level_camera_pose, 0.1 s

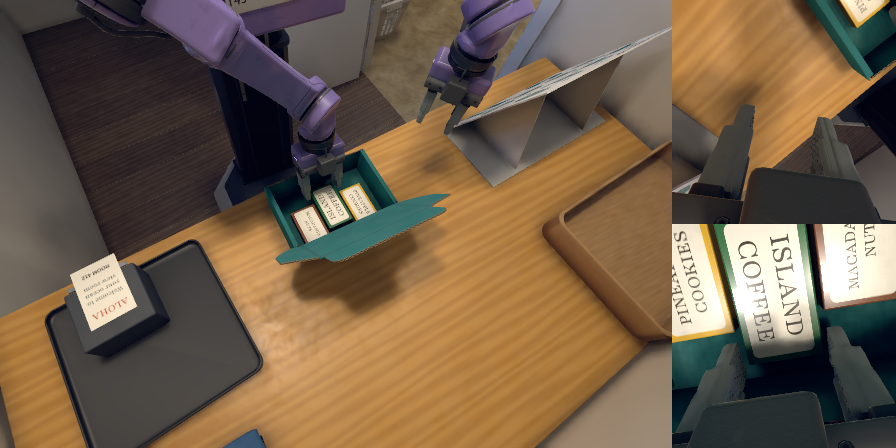R 14 677 407, 9 98 -18, -88 0 -47, 63. L 221 507 457, -8 100 -4, -92 -6 39, 44. Base. Camera 713, 6 90 42, 100 -7 0
R504669352509598482412500453063 L555627364492600496408494539044 B500500500

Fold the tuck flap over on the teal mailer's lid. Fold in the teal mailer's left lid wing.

R503653351511598482413501451063
